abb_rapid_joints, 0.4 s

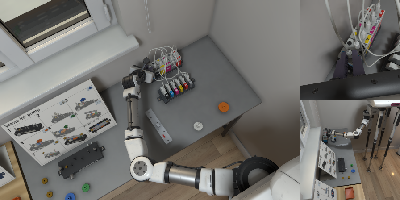R joints -57 75 87 83 -100 -50 35, 903 21 129, 46 -58 -68, -78 -62 0, 12. Torso joints 651. Base. Camera 309 246 1245, 37 -12 -92, -49 -87 -8
MoveAbsJ [-56.8,75.1,86.7,82.7,-99.9,-49.8,35.5], vmax, fine, tool0;
g_MoveTo 11.5;
Set_torso [651.5];
Set_base [0.0,0.0,0.0];

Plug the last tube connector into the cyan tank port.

MoveAbsJ [-56.7,74.3,87.9,81.9,-100.1,-48.8,36.7], vmax, fine, tool0;
g_MoveTo 0.1;
Set_base [-0.1,0.1,0.0];
